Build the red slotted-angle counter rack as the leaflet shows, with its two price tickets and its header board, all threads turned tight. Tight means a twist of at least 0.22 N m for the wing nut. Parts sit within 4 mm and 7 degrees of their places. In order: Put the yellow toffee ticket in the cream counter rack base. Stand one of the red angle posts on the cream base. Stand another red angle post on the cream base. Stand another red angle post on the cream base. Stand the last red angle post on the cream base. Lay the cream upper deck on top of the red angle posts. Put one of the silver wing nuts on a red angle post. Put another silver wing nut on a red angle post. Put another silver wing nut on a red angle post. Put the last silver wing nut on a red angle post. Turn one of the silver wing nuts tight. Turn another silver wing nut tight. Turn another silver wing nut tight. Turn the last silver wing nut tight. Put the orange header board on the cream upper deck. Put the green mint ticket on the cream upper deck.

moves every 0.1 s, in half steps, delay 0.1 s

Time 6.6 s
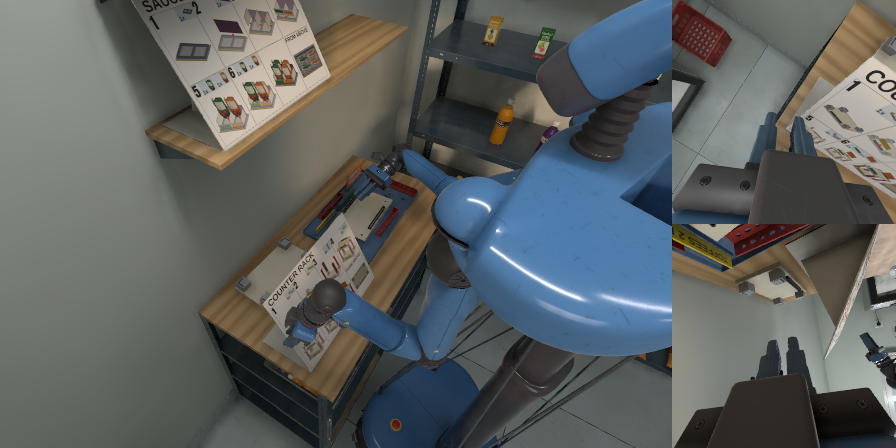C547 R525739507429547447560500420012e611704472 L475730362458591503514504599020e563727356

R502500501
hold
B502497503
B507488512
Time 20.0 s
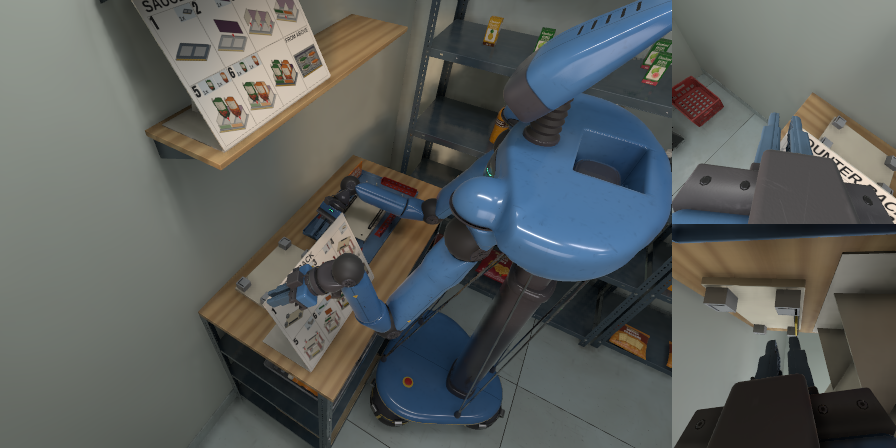C547 R492767491443563448580530448014e598749499 L460707386417555508510502599013e541748387

R565482608528504503500 L470474605494534506500
R566482610529504501500 L478488621492538503500
R565482608528506499500 L487496627491540501500
R565482608528506496500 L496500631490542499500
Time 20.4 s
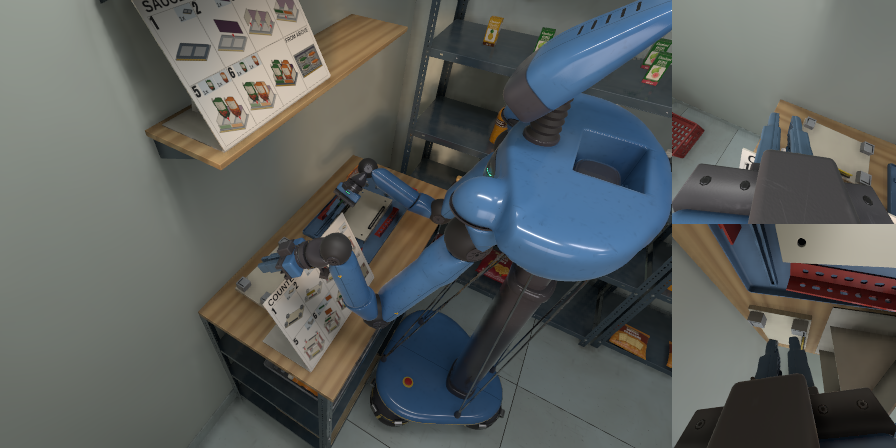C547 R506762515440572465578541452014e606751503 L455704412421555528538508592013e535745395

R566482610528508496500 L503500631491542501500
R564482611527508494500 L510500631491540501500
R566482610526510493500 L519500630491540501500
R566482610527510490500 L525500629494540502500
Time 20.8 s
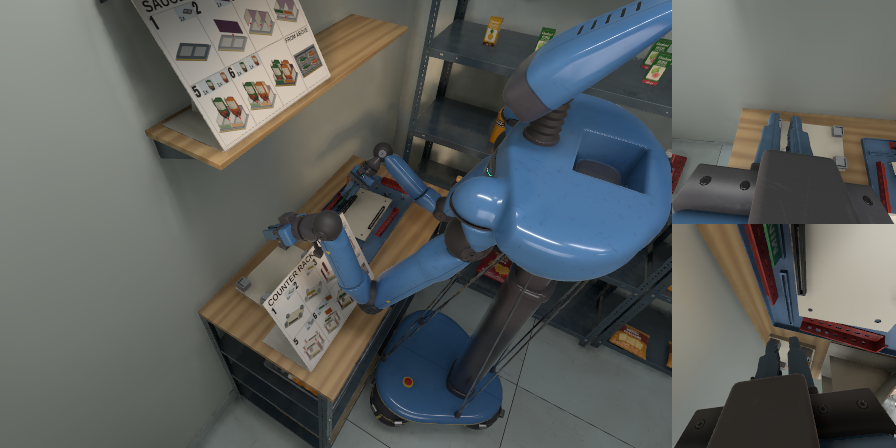C547 R521758539442580484576547456014e610752507 L458704441432557546564514575013e532743406

R567482609526512488500 L531498627494540502500
R566480610523512488500 L539498624492538503500
R567478612523514488500 L546498620493538504500
R568480611522514486500 L554498617495540503500
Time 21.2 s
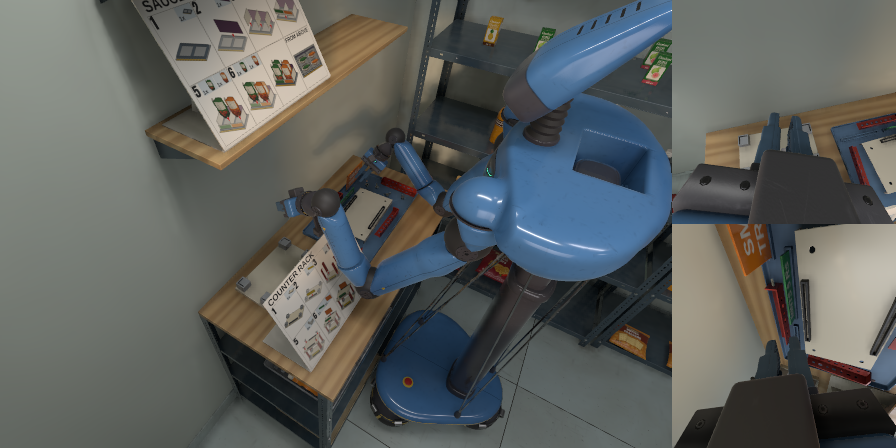C547 R535754563448586504576548456014e612751514 L467704469447559561583520553013e532741417

R565482601519514485500 L555498608495536503500
R539486565512510490500 L535498566497522502500
L511498521
R498498501 L501500497
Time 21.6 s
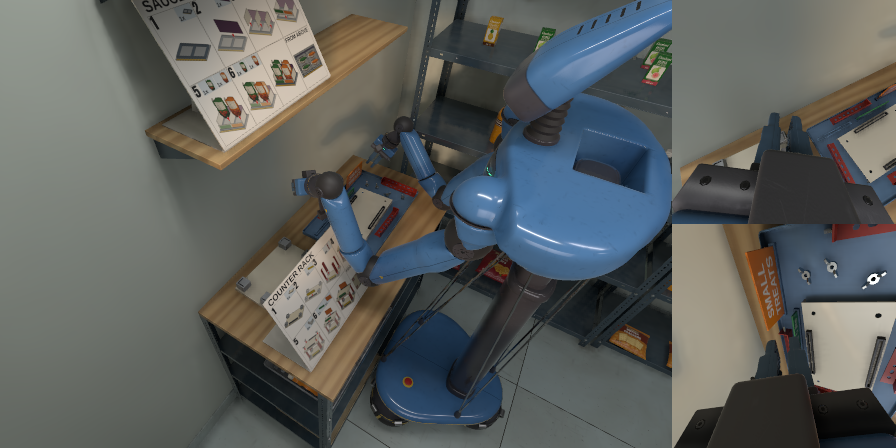C547 R543752574454588513576547455014e612749519 L473704481455560566589522541013e533739423

hold
hold
hold
hold
